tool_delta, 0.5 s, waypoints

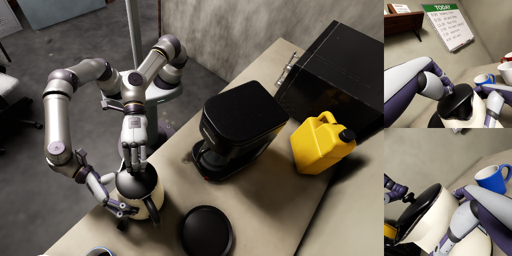R -115 750 226, 94 29 19, 19 2 -98, 106, tips 18 -28 128, 29 119 135, 6 120 136, -18 119 133. L -112 629 258, 3 80 -60, -19 59 78, 0, tips 15 -50 134, 23 -58 139, 6 -58 139, -14 -73 134. Camera 883, 9 84 54, 99 -11 0

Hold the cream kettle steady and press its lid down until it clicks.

R498499484500501502500t500491491i502515489m500513490r499511492 L493495415501500500606t502562501i505443498m500442499r497458500
